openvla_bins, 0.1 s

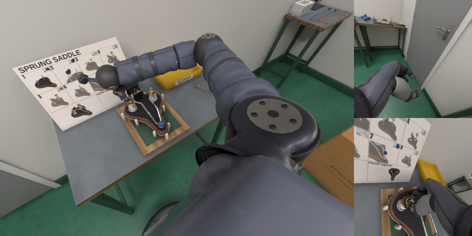R -214 -90 674, -1 60 80, 6 -80 60, 4, tips 16 33 125, 15 60 126, 7 44 71, -10 40 63, -22 41 57. L -566 285 395, -32 -14 94, 90 -35 26, 19, tips 15 -23 125, 15 -70 125, 7 -44 74, -10 -41 66, -21 -39 60. Base. Head -50 53. Camera 1418, 0 -59 -80

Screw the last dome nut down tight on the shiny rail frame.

128 128 128 128 128 128 21 126 129 128 131 128 128 128 128 128 128 128 128 128 128 128 128 128 128 128 128 128 52 128 128 128 128 128 128 128 128 128 128 128 128 128 128 128 128 128 128 128 128
